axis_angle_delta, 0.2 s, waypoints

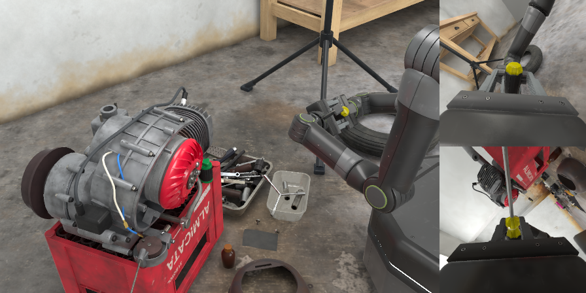R 499 54 311, -3 100 9, -69 4 -72, 28. L 450 40 357, 18 -96 -23, -70 4 -72, 62. Camera -332 1043 1117, 67 -47 -58, -60 -80 -4

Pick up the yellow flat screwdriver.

right position: 2.7 0.9 -0.6; rotation: -0.58 0.07 -0.81 6.8; gripper: 0.0
left position: 2.6 1.4 -0.4; rotation: 0.75 -0.09 0.65 8.4
